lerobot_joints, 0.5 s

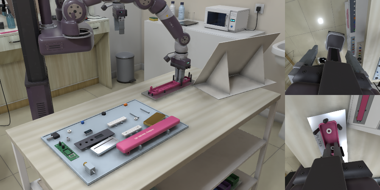R joints 7 62 29 51 0 39 -30, 552 -252 31, -1 0 -100, 38 -93 0, 13. L joints -16 10 17 127 0 27 16, 333 108 235, 0 0 -100, 0 -100 0, 94. Torso joints 821. Base. Camera -70 -1414 572, 30 85 -43, 94 -34 0
{"right_j1.pos": 7.3, "right_j2.pos": 61.6, "right_j3.pos": 28.8, "right_j4.pos": 50.6, "right_j5.pos": 0.0, "right_j6.pos": 39.3, "right_j7.pos": -29.6, "right_grip.pos": 14, "left_j1.pos": -16.5, "left_j2.pos": 10.2, "left_j3.pos": 16.6, "left_j4.pos": 126.6, "left_j5.pos": 0.0, "left_j6.pos": 26.6, "left_j7.pos": 16.5, "left_grip.pos": 100, "t1.pos": 820.6, "forward.pos": 0.0, "left.pos": 0.0, "turn_left.pos": 0.0}

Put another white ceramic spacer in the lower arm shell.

{"right_j1.pos": 7.4, "right_j2.pos": 61.8, "right_j3.pos": 28.9, "right_j4.pos": 50.5, "right_j5.pos": 0.1, "right_j6.pos": 38.9, "right_j7.pos": -29.7, "right_grip.pos": 0, "left_j1.pos": -16.5, "left_j2.pos": 10.2, "left_j3.pos": 16.6, "left_j4.pos": 126.6, "left_j5.pos": 0.0, "left_j6.pos": 26.6, "left_j7.pos": 16.5, "left_grip.pos": 100, "t1.pos": 820.6, "forward.pos": 0.0, "left.pos": 0.0, "turn_left.pos": 0.0}
